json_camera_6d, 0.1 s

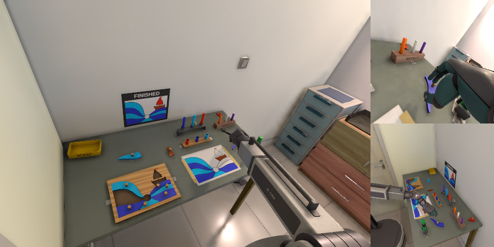R 312 97 1203, -13 51 85, 63 -62 47, 30, tips 15 25 121, 24 70 123, 6 70 123, -9 31 78, -18 32 70. Base. Camera 851, 14 -77 -62
{"arm": {"position": [0.312, 0.097, 1.203], "rotation": [-0.766, -0.594, 0.245, 0.630, -0.620, 0.468], "gripper": 0.030, "thumb": [0.015, 0.025, 0.121], "index": [0.024, 0.070, 0.123], "middle": [0.006, 0.070, 0.123], "ring": [-0.009, 0.031, 0.078], "little": [-0.018, 0.032, 0.070]}, "base": [0.000, 0.000, 0.000]}

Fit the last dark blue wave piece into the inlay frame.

{"arm": {"position": [0.347, 0.091, 1.222], "rotation": [-0.748, -0.602, 0.278, 0.656, -0.611, 0.443], "gripper": 0.031, "thumb": [0.015, 0.025, 0.121], "index": [0.024, 0.070, 0.123], "middle": [0.006, 0.071, 0.123], "ring": [-0.009, 0.031, 0.077], "little": [-0.018, 0.032, 0.071]}, "base": [0.000, 0.000, 0.000]}
